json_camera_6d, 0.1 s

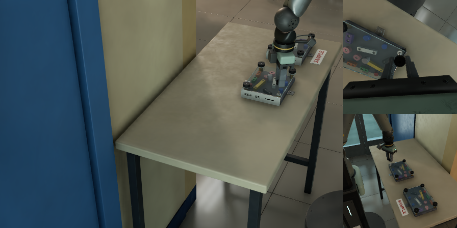R 363 -111 1840, 2 82 57, 10 56 -82, 24. Camera 1849, -3 -82 -57
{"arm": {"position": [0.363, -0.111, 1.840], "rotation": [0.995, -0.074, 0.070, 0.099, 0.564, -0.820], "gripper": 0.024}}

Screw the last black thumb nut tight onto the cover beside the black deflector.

{"arm": {"position": [0.364, -0.097, 1.849], "rotation": [0.995, -0.074, 0.068, 0.098, 0.563, -0.820], "gripper": 0.000}}
